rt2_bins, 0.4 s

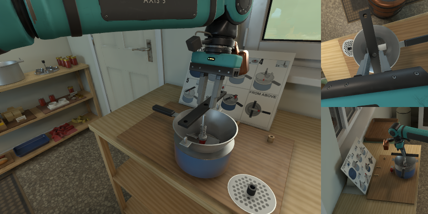R 725 4 216, -26 -11 -96, -38 93 0, 25. Camera 459 -291 424, 35 79 -49, 89 -44 -7

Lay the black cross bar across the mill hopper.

0 127 129 124 128 127 128 255
